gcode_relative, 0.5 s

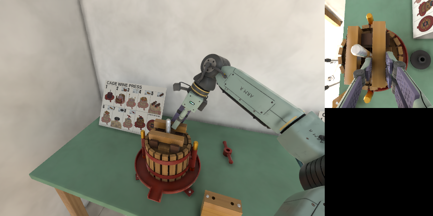R 722 118 265, -8 44 -90, 100 0 -9, 25. Base. Camera 242 27 615, 82 26 -51, 30 -95 0

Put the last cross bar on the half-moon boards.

G91 G1 X2.1 Y-0.3 Z-6.0 A0.2 B4.2 C0.0 S0.0
